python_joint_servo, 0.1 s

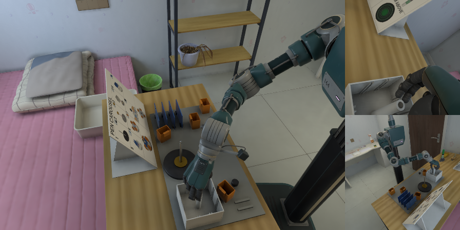R joints 51 1 -66 78 42 -63 6, 522 228 135, 1 0 -100, 51 86 1, 25, tips 15 26 124, 23 67 125, 6 66 125, -10 40 66, -21 39 60. Torso joints 797. Base. Camera 593 612 884, 3 -71 -71, -100 -2 -2
arm.servo_j([0.890, 0.011, -1.152, 1.359, 0.741, -1.093, 0.098])
arm.gripper.move(0.025)
arm.move_thumb(0.015, 0.026, 0.124)
arm.move_index(0.023, 0.067, 0.125)
arm.move_middle(0.006, 0.066, 0.125)
arm.move_ring(-0.010, 0.040, 0.066)
arm.move_little(-0.021, 0.039, 0.060)
torso.move(0.797)
base.move(0.000, 0.000, 0.000)

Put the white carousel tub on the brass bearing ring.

arm.servo_j([0.879, 0.010, -1.156, 1.344, 0.735, -1.075, 0.089])
arm.gripper.move(0.018)
arm.move_thumb(0.015, 0.030, 0.124)
arm.move_index(0.023, 0.062, 0.125)
arm.move_middle(0.006, 0.061, 0.125)
